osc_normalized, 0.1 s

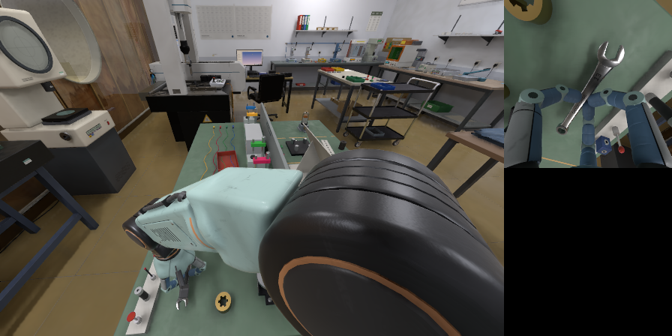R 267 394 32, 0 0 -100, -3 100 0, 7, tips 0 -19 133, 7 5 132, -6 4 132. Base. Camera 68 207 571, 79 -3 -62, -3 -100 0

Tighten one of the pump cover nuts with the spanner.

[-0.002, -0.001, -0.001, 0.000, 0.000, 0.000, 1.00, 0.000, 0.000, 0.000, 0.000, 0.000, 0.000, 0.000, 0.000, 0.000, 0.000, 0.000, 0.000]
